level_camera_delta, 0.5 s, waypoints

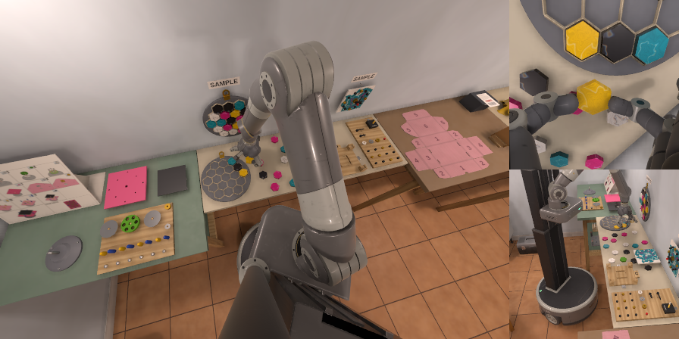R -27 812 455, -3 100 3, -71 -4 71, 36, tips 0 -31 158, 30 111 168, 0 28 160, -30 111 168. Base. Head 19 64. Camera 878, 0 90 43, 100 0 0

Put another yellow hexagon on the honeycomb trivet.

R395517467500501501485t500503499i500500500m500497499r500506495 E500500
